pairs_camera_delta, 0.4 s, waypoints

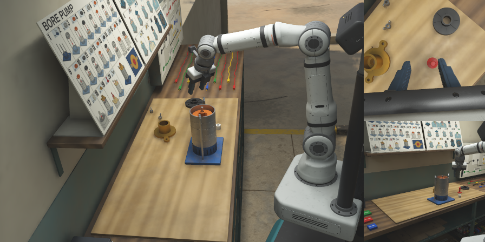R 59 -132 1595, -16 63 76, 81 -36 47, 47. Base. Camera 871, -9 -85 -51

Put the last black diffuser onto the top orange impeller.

position x=-4 y=+5 z=+162 rotation rx=+13.2 ry=-0.1 rz=+9.4 | base forward=+0 left=+0 turn_left=+0.0
